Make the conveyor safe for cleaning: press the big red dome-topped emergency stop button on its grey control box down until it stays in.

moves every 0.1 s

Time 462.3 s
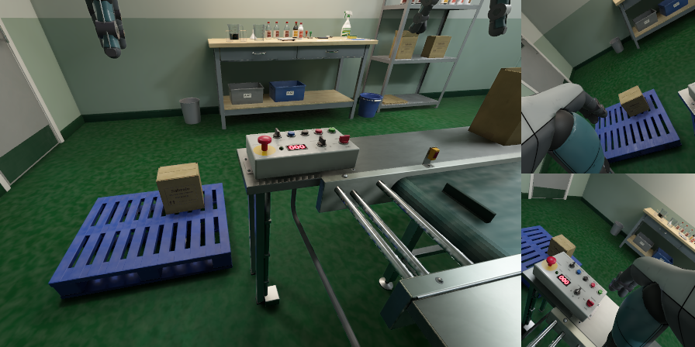C534 R593504383500600500457500590119t521486652i530630654m506630655e661497274 L438509361500600500544500410119t522514652i530370654m506370654e376497259

hold
Lt508495502i500496498m500499500
Lt545468501i502482492m500489498
Lt572431484i504471484m500472494
Lt564400459i506464476m500458485
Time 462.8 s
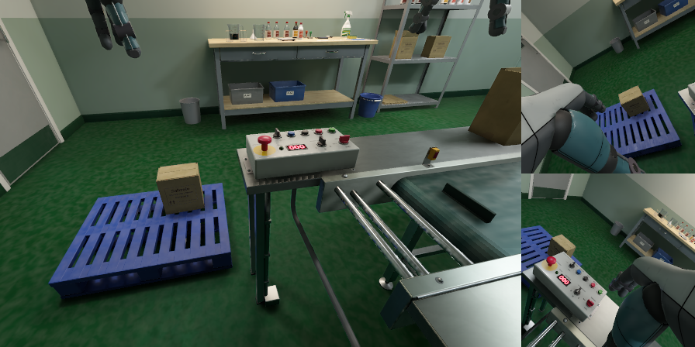C534 R593504383500600500457500590119t521486652i530630654m506630655e661497274 L438509361500600500544500410110t565486653i532353646m506358653e376497259

Lt516392442i506470475m501455475
Lt481420453i504479480m501469478
Lt477460476i501495494m500488490
Lt487489495i498502503m500501501
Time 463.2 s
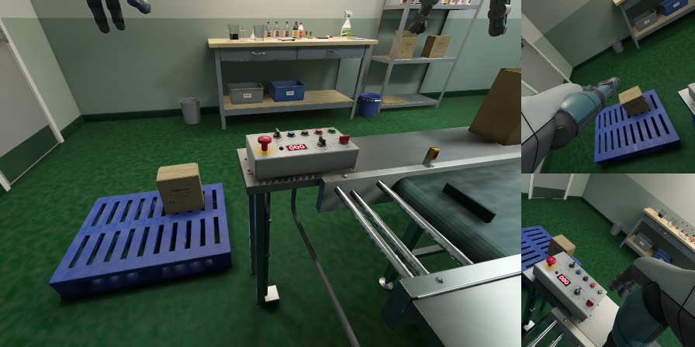C534 R593504383500600500457500590119t521486652i530630654m506630655e661497274 L438509361500600500544500410037t581377594i537327625m506313629e376497259

Lt496509508i491529522m499530520
Lt490527515i488570531m499594518
Lt477544514i492598524m501618480
Lt462554500i497579509m503595446
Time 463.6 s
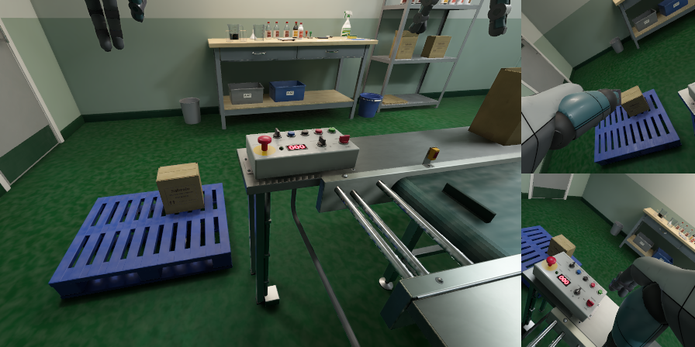C534 R593504383500600500457500590119t521486652i530630654m506630655e661497274 L438509361500600500544500410000t567399609i525392658m506404648e376497259

Lt465545491i501545497m503542449
Lt477528493i500514497
Lt489511497i500504499m501503492
Lt494502497m500500495
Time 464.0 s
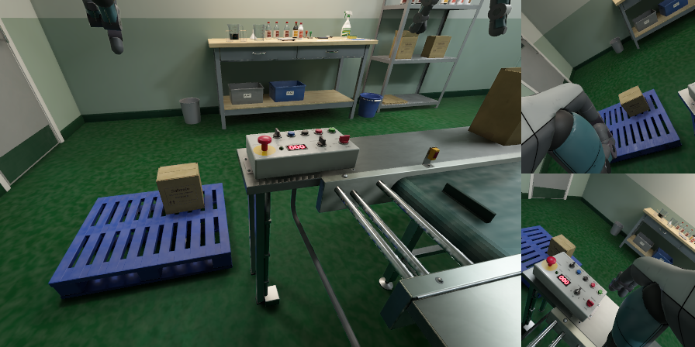C534 R593504383500600500457500590119t521486652i530630654m506630655e661497274 L438509361500600500544500410000t533443603i525435655m509446597e376497259

L503501503t497502498i500502500m500500496
L508503508i500503499
L516507515t499501498i501505499
L523509522
